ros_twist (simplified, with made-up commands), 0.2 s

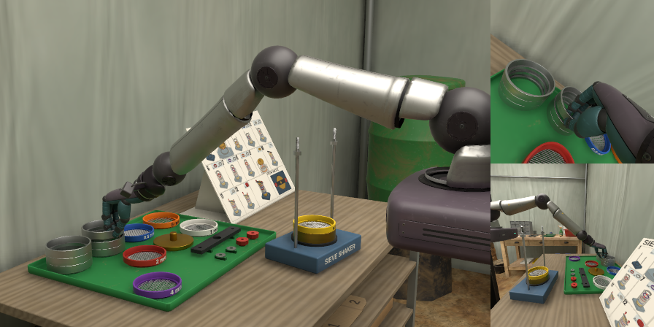R 837 36 70, 26 0 -97, 97 0 26, 1, tips 16 38 125, 21 55 126, 4 53 124, -13 54 122, -27 51 109. Base. Camera -113 1058 551, 48 -84 -23, -87 -50 0

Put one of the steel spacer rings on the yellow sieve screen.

twist: {linear: {x: -0.003, y: 0.002, z: 0.083}, angular: {x: 0.00, y: 0.00, z: 0.00}}
gripper: {position: 0.000}
thumb: {thumb_x: 0.000, thumb_y: 0.000, thumb_z: 0.000}
index: {index_x: 0.000, index_y: 0.000, index_z: 0.000}
middle: {middle_x: 0.000, middle_y: 0.000, middle_z: 0.000}
ring: {ring_x: 0.000, ring_y: 0.000, ring_z: 0.000}
little: {little_x: 0.000, little_y: 0.000, little_z: 0.000}
cmd_vel: {linear: {x: 0.000, y: 0.000}, angular: {z: 0.00}}
